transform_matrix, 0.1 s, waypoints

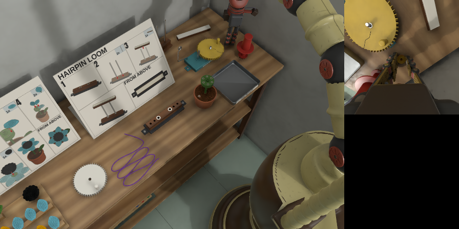R 761 -156 24, 0 0 -100, 89 -45 0, 25. Base. Camera -13 569 1145, 42 -24 -87, -47 -88 1
matrix: 0.452 0.892 -0.003 0.761 0.892 -0.452 0.001 -0.156 0.000 -0.003 -1.000 0.024; gripper: 0.025
base: 0.000 0.000 0.000

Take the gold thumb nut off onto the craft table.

matrix: 0.455 0.891 -0.006 0.761 0.891 -0.455 0.001 -0.156 -0.002 -0.005 -1.000 0.022; gripper: 0.042
base: 0.000 0.001 0.000
